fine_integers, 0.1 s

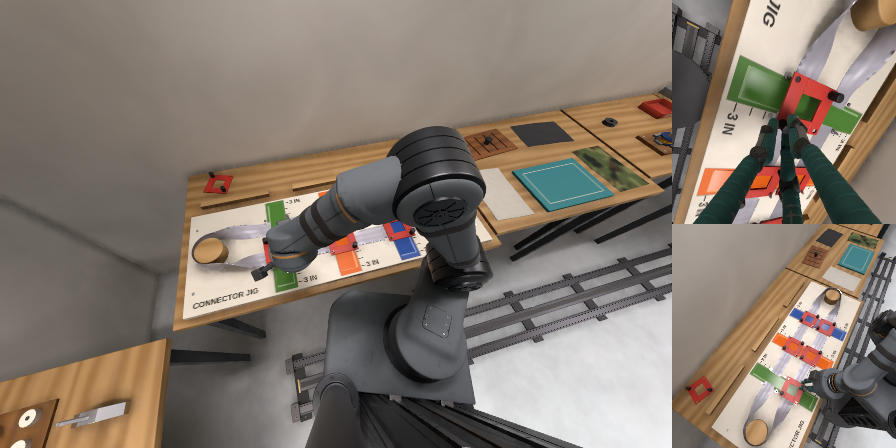R 261 329 53, 31 22 -93, 2 97 23, 17. Base. Camera 8 175 671, 52 5 -86, 9 -100 0
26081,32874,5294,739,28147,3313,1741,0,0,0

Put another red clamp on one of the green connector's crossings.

25574,32928,4694,1342,28267,2951,0,-4,9,1
